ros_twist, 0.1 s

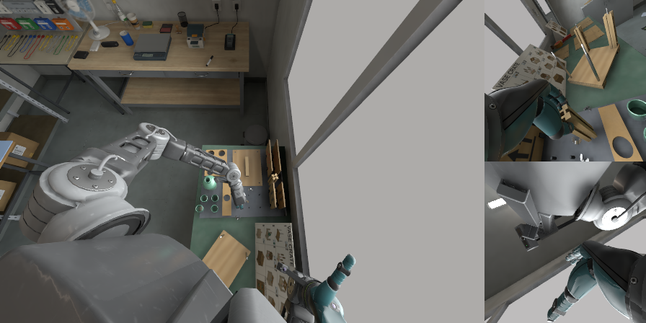R 255 -161 776, 67 20 72, -68 -23 70, 96, tips 15 -12 123, 21 106 124, 4 106 125, -13 107 122. L 268 145 170, 1 -1 -100, 43 90 -1, 25, tips 15 -28 123, 23 -68 125, 6 -68 125, -10 -42 57. Base. Head 45 69. Camera 200 39 1083, 26 26 -93, 71 -71 0

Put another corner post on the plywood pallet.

right_twist: {linear: {x: 0.000, y: 0.000, z: 0.000}, angular: {x: 0.00, y: 0.00, z: 0.00}}
right_gripper: {position: 0.096}
right_thumb: {thumb_x: 0.000, thumb_y: 0.000, thumb_z: 0.000}
right_index: {index_x: 0.000, index_y: 0.000, index_z: 0.000}
right_middle: {middle_x: 0.000, middle_y: 0.000, middle_z: 0.000}
right_ring: {ring_x: 0.000, ring_y: 0.000, ring_z: 0.000}
left_twist: {linear: {x: -0.053, y: -0.067, z: 0.217}, angular: {x: 0.00, y: -0.03, z: 0.27}}
left_gripper: {position: 0.011}
left_thumb: {thumb_x: 0.000, thumb_y: 0.000, thumb_z: 0.000}
left_index: {index_x: 0.000, index_y: 0.000, index_z: 0.000}
left_middle: {middle_x: 0.000, middle_y: 0.000, middle_z: 0.000}
left_ring: {ring_x: 0.000, ring_y: 0.000, ring_z: 0.000}
cmd_vel: {linear: {x: 0.000, y: 0.000}, angular: {z: 0.00}}
head: {pan: 0.00, tilt: 0.00}
